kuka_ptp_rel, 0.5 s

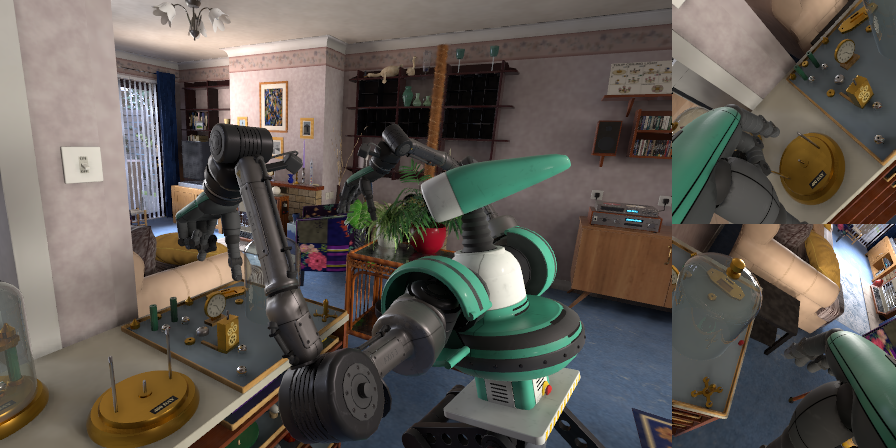R joints 152 20 -83 98 -80 98 -101, 428 34 1142, 0 0 -100, 100 0 0, 96, tips 15 -12 123, 21 106 124, 4 106 125, -13 107 122, -28 104 102. L joints -59 77 133 104 100 -110 5, 323 499 1127, 0 0 -100, -100 0 0, 72, tips 15 12 123, 15 -106 124, 6 -44 74, -10 -40 67, -21 -39 60. Torso joints 131. Base. Camera -216 781 1332, 68 -70 -22, -71 -70 4

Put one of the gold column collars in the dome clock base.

R: PTP_REL {A1 0.16, A2 0.36, A3 0.19, A4 0.46, A5 0.14, A6 0.10, A7 0.19}
L: PTP_REL {A1 0.17, A2 -0.03, A3 0.30, A4 0.28, A5 0.13, A6 -0.30, A7 0.25}
L: GRIP(71.7)
SET_base({forward 20.7, left 30.2, turn_left -12.48})
